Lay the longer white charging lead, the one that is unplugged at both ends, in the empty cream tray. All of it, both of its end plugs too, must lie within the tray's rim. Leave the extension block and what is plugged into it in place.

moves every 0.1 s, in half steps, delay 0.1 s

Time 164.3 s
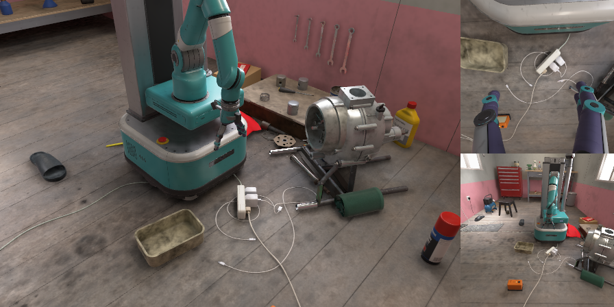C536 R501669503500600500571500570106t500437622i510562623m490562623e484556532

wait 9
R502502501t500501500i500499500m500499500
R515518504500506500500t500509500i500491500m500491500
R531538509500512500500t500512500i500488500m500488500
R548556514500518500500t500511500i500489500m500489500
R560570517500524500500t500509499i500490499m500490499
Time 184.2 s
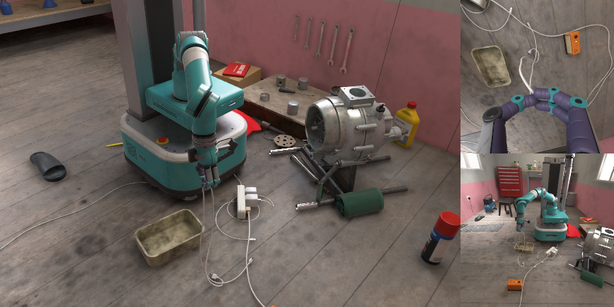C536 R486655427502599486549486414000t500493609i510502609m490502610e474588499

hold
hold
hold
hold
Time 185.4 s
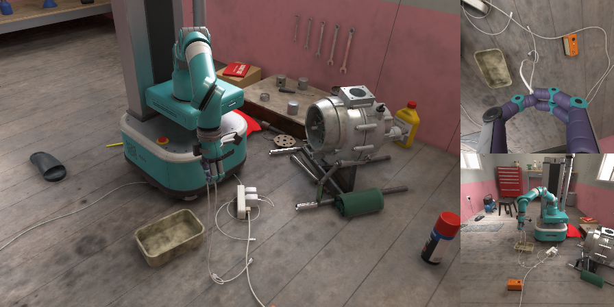C536 R491648429503599486547486413000t500493609i510502609m490502610e476584501

R561430528495502496500
R561428528491502493500
R560428530491504493500
R560428530491502493500
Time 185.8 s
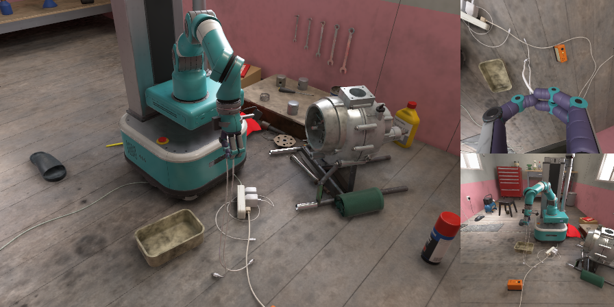C536 R504632435506598480544480413000t500493609i510502609m490502610e481574509

R560428530492502491500
R556426529490502491500
R543422523490502491500
R527418516491502493500
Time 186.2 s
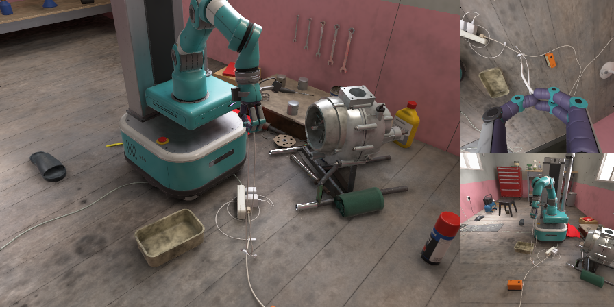C536 R516616441511596473541471414000t500493609i510502609m490502610e484567517

R504418509491504493500
R485420502489504495500
R480434498491502495500
R484454499492502498500
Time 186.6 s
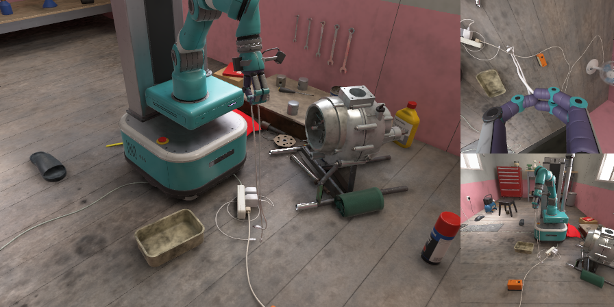C536 R515599442515593466538463415000t500493609i510502609m490502610e482563520

R490476499
R496492499498502499500
hold
hold
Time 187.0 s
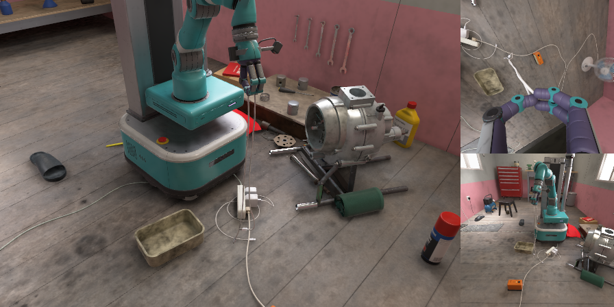C536 R514596442515592464537461416000t500493609i510502609m490502610e481562521

hold
hold
hold
hold
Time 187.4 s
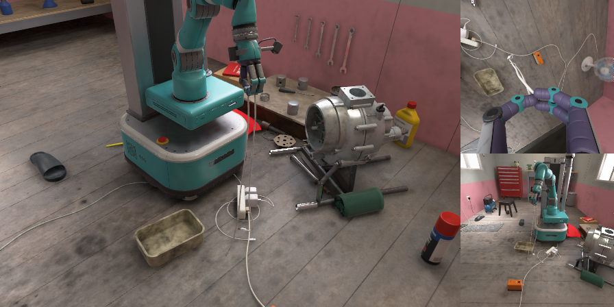C536 R514596442515592464537461416000t500493609i510502609m490502610e481562521

hold
hold
hold
R493498502
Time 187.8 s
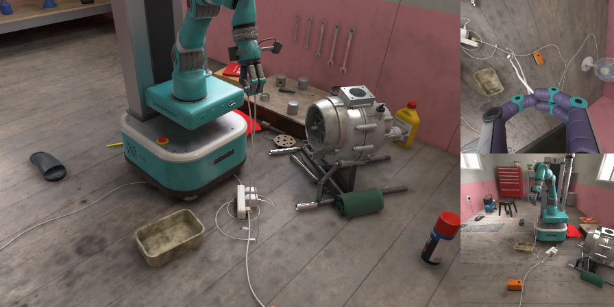C536 R514596442515592464537461416000t500493609i510502609m490502610e481562521

R484498504
R476498506502502501500
R469496506503504503500
R460494507503504503500
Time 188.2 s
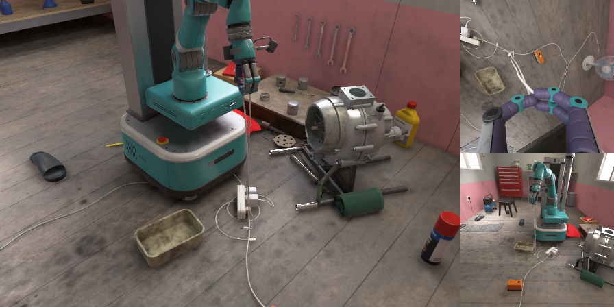C536 R509596443513593465536462415000t500493609i510502609m490502610e479560523

R452494509503504503500
R442494513505504504500
R434494512505506504500
R425490514505508504500
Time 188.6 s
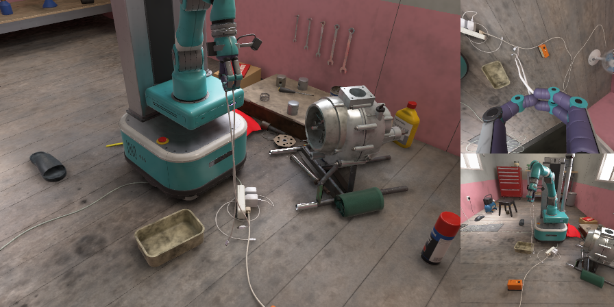C536 R496594445510594467533465412000t500493609i510502609m490502610e474557526

R418490516507508504500
R409490520507508504500
R401488520507508506500
R398488521509508507500
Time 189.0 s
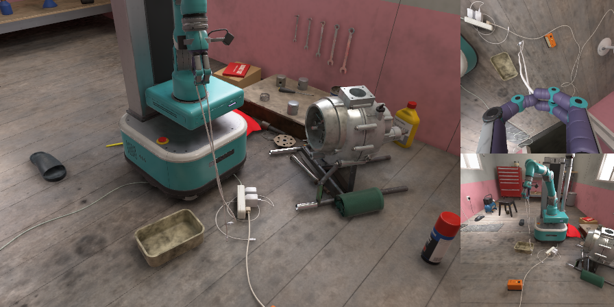C536 R477592449506595471529470409000t500493609i510502609m490502610e467554529

R399488519509510507500
R405488519509510507500
R414490517507508506500
R423492515507506504500
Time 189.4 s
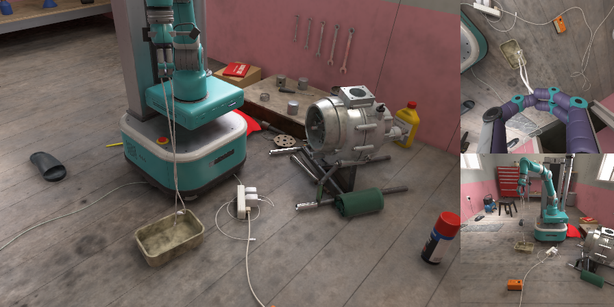C536 R456590453500597476524477406000t500493609i510502609m490502610e460554530

R430492513505506504500
R438494512505506504500
R449494510505506504500
R459496507503504503500
